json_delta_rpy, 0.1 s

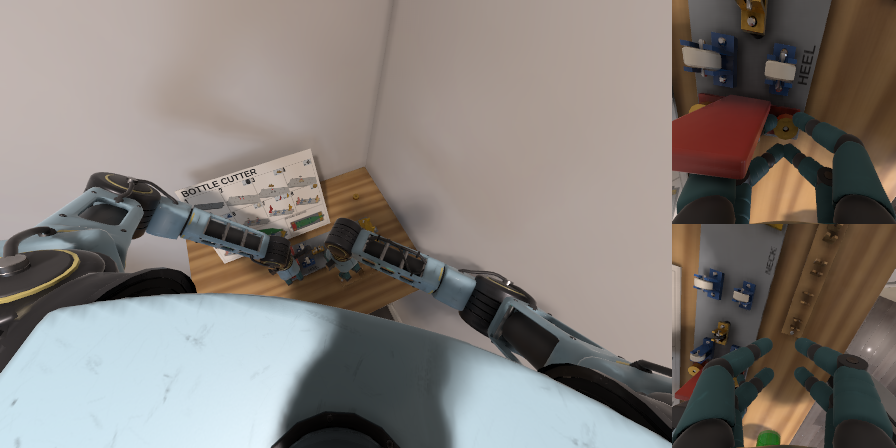R 308 39 130, 0 0 -100, -57 -82 0, 22, tips 19 -19 131, 19 19 131, -19 19 131, -19 -19 131. L 274 205 36, 1 0 -100, -71 -71 0, 14, tips 21 16 130, 19 -15 129, -19 -5 130, -19 5 130. Base. Camera 119 12 803, 43 10 -90, 22 -98 0

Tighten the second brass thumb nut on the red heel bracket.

{"left": {"grip": 0.15, "thumb": {"thumb_x": 0.2, "thumb_y": 1.2, "thumb_z": 0.1}, "index": {"index_x": 0.0, "index_y": -1.3, "index_z": 0.2}, "middle": {"middle_x": 0.0, "middle_y": -3.2, "middle_z": 0.1}, "ring": {"ring_x": 0.0, "ring_y": 1.2, "ring_z": 0.1}}}
